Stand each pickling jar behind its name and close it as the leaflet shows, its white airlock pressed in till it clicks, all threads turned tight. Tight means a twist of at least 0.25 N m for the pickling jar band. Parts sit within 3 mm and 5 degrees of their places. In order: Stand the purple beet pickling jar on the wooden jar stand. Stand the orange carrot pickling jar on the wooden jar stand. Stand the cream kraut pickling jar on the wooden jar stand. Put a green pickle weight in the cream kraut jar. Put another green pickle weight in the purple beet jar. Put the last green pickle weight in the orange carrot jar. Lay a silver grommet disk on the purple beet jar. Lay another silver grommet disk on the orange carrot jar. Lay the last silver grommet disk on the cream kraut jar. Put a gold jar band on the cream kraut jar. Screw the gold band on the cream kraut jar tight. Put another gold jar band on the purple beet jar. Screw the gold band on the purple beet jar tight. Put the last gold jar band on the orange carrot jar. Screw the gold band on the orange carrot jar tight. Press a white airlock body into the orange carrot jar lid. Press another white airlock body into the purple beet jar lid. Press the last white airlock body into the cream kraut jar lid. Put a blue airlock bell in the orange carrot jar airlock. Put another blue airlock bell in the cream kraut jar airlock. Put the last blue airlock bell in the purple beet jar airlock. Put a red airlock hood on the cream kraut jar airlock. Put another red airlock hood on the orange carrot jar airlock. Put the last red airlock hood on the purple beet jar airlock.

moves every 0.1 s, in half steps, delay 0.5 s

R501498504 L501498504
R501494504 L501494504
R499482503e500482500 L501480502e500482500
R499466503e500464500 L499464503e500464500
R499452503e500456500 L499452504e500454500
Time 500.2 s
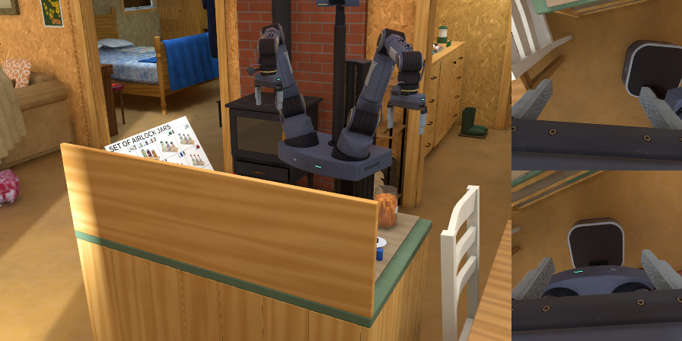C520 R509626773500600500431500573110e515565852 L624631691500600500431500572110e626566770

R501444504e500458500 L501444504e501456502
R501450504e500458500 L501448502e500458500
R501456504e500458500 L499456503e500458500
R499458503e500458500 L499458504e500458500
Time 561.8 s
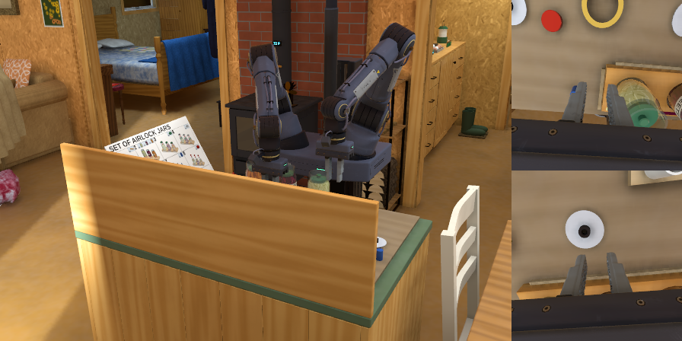C520 R508674653500600501415500552025e505572717 L558657648500600500414500551025e611554685

hold
R498514504499500498511
R498528504
R499534503
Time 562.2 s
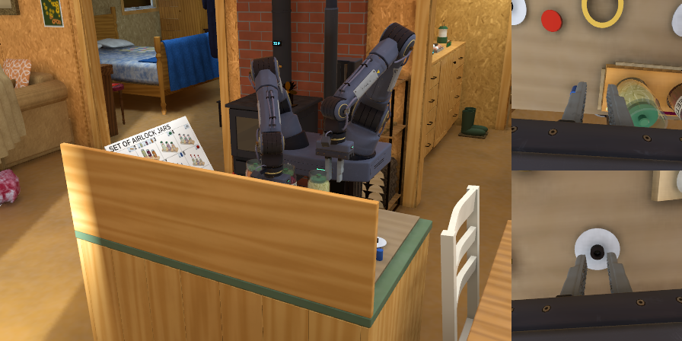C520 R509684648500600501415500552025e506579712 L558657648500600500414500551025e611554685

R501526502498500501500
R499516503
hold
hold
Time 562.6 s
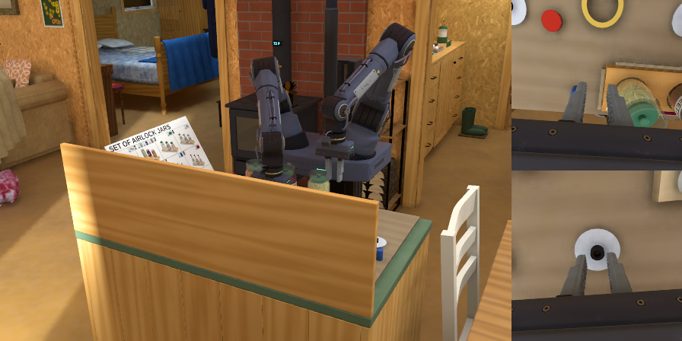C520 R509685648500600500414500551025e506580711 L558657648500600500414500551025e611554685

hold
hold
hold
R501498502500500500464
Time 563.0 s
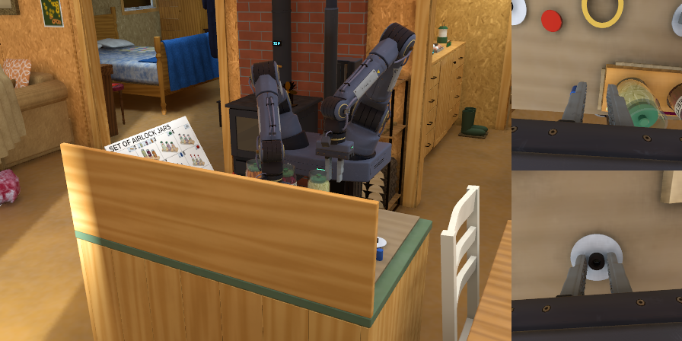C520 R509691648500600500414500551025e506583710 L558657648500600500414500551025e611554685

hold
hold
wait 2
R499498503
R500478507
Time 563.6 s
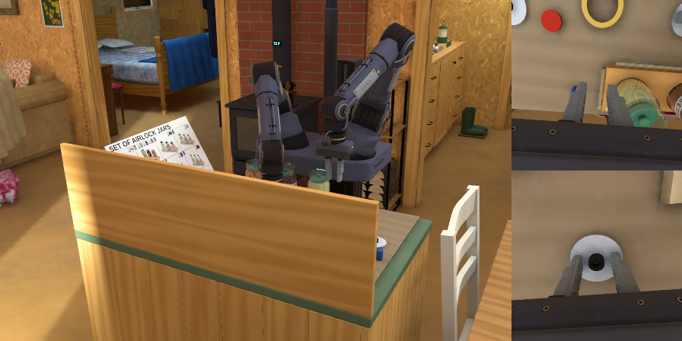C520 R508691648500600500414500551036e506583710 L558657648500600500414500551025e611554685

R501444511
R506416522
R512404541
R515402554
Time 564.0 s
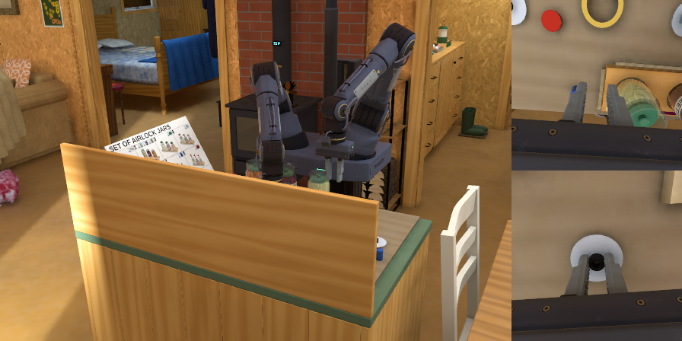C520 R509691648500600500414500551018e506583710 L558657648500600500414500551025e611554685

R518398559
R519406565
R521416573
R525438585
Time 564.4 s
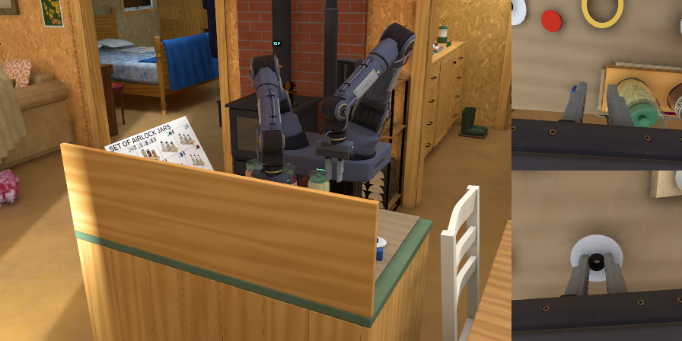C520 R509681650500600499414500551018e506576714 L558657648500600500414500551025e611554685

R531464598
R528492593
R520512571502502499500
R512518541
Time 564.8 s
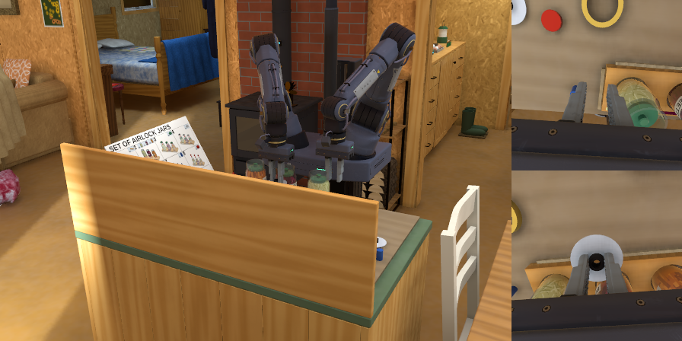C520 R513660662500600499414500551018e507560729 L558657648500600500414500551025e611554685

R505510518
R501502506
hold
hold
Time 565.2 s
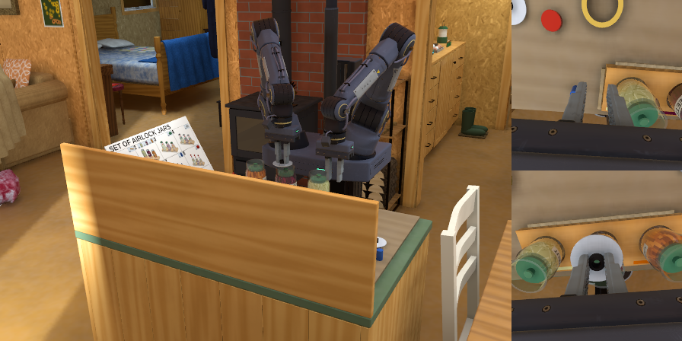C520 R519652680500600499414500551018e507549745 L558657648500600500414500551025e611554685

R501502506
R504508511
R503510510
R501510506
R500512504
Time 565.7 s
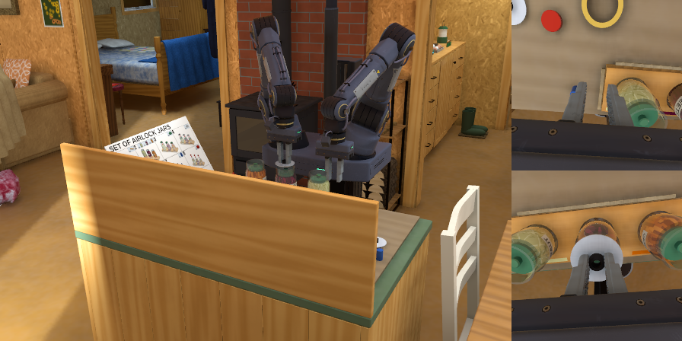C520 R520655685500600500415500552018e507548747 L558657648500600500414500551025e611554685

R502512503
R501506502
hold
R499500503
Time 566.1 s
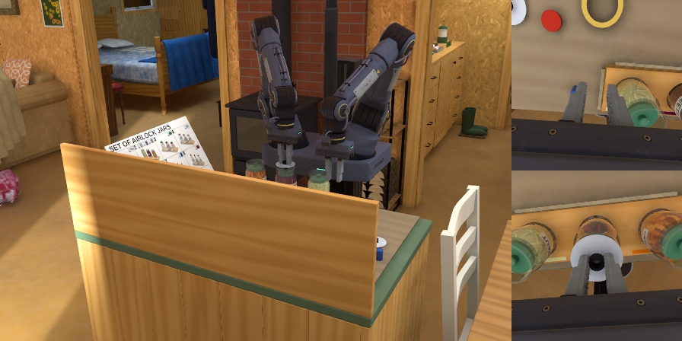C520 R521656687500600500415500552018e507548746 L558657648500600500414500551025e611554685

hold
R499500503500500500518
hold
hold
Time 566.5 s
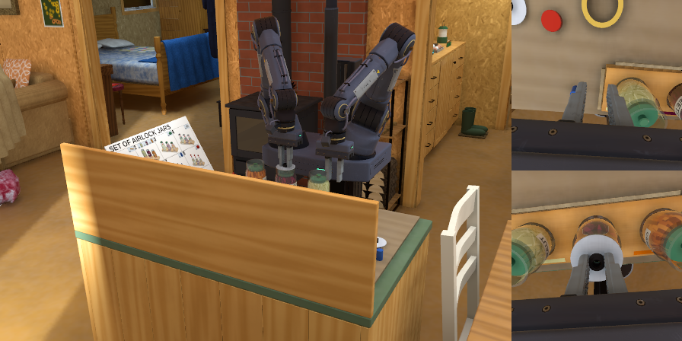C520 R521659687500600500415500552018e508549745 L558657648500600500414500551025e611554685

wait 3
R499494503
R499464503
R491438501
R460452495
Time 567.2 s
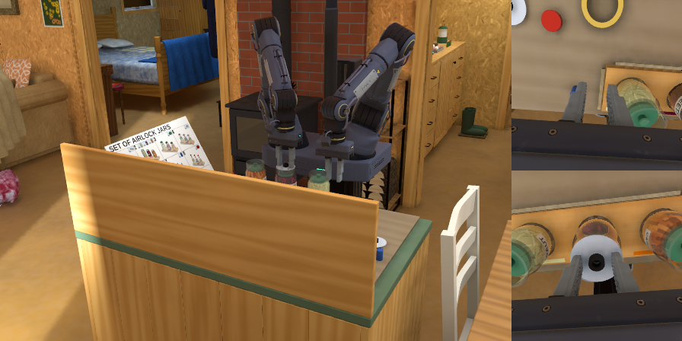C520 R521659687500600500415500552036e508549745 L558657648500600500414500551025e611554685

R427488489
R409522485
R406542485
R409552485
